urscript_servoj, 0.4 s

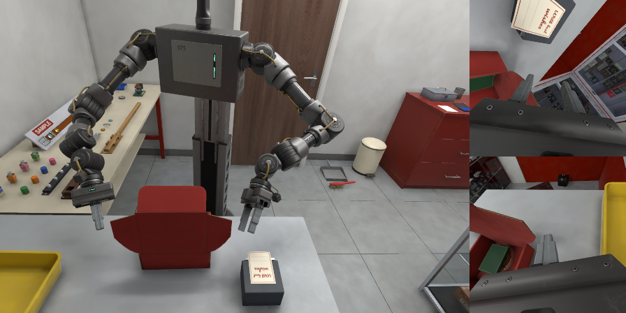R joints 53 22 -60 68 -30 -18 -123, 734 -87 197, 62 52 -59, 65 -76 0, 0. L joints 36 54 -58 104 -15 -41 23, 626 339 207, 80 -11 -59, 55 50 66, 55. Torso joints 919. Base. Camera 1167 384 809, -83 -15 -54, -23 97 7
servoj([0.9169, 0.3760, -1.0440, 1.1786, -0.5245, -0.3108, -2.1528]) # right
rq_move(255) # right
servoj([0.6318, 0.9504, -1.0068, 1.8101, -0.2580, -0.7144, 0.4011]) # left
rq_move(127) # left
set_torso([0.919])
set_base([0.000, 0.000, 0.0000])

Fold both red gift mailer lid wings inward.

servoj([0.9627, 0.2940, -1.0623, 1.0371, -0.5185, -0.2640, -2.1827]) # right
servoj([0.6762, 0.8889, -0.9998, 1.7204, -0.2944, -0.6991, 0.3960]) # left
